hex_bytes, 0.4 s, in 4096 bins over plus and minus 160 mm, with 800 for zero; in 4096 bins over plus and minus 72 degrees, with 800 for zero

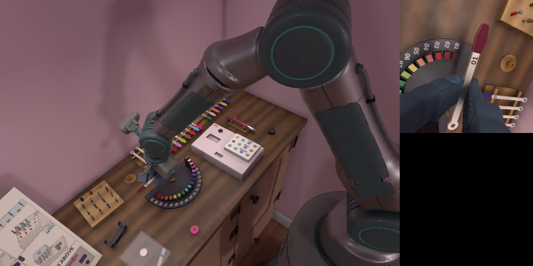R -175 678 467, -22 96 18, -73 -28 63, 7. Camera 768, -4 73 69, 100 6 0

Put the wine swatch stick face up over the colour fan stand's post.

7E37F2842800800800F2C
